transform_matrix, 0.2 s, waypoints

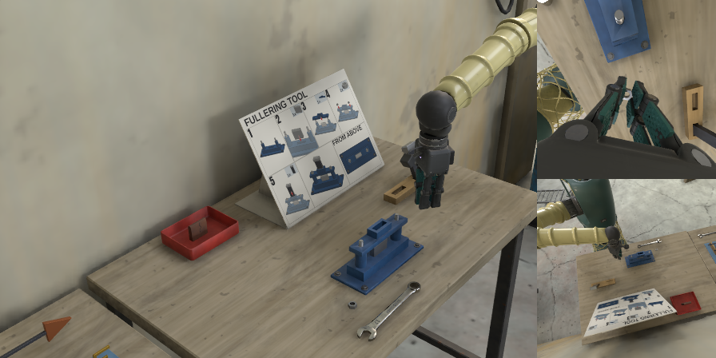R 603 -51 104, 1 1 -100, 66 -75 0, 13. Base. Camera 223 1330 988, 44 -74 -50, -87 -48 -5
matrix: 0.753 0.658 0.010 0.603 0.658 -0.753 0.005 -0.051 0.011 0.003 -1.000 0.104; gripper: 0.013
base: 0.000 0.000 0.000

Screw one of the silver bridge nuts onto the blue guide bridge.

matrix: 0.753 0.659 0.000 0.644 0.659 -0.753 -0.001 0.029 0.000 0.001 -1.000 0.134; gripper: 0.007
